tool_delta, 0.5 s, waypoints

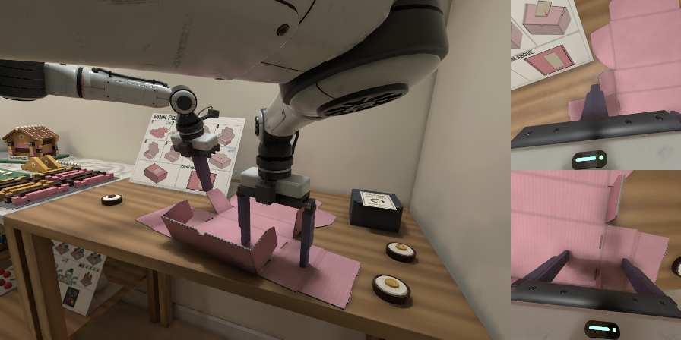R 49 285 471, 5 100 8, 85 0 -53, 128. L -134 228 703, 17 94 30, 86 2 -52, 0. Base. Camera 301, 1 24 97, 100 -4 0

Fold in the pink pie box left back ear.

R498499517500500500501 L501556498498508500501 B500500500
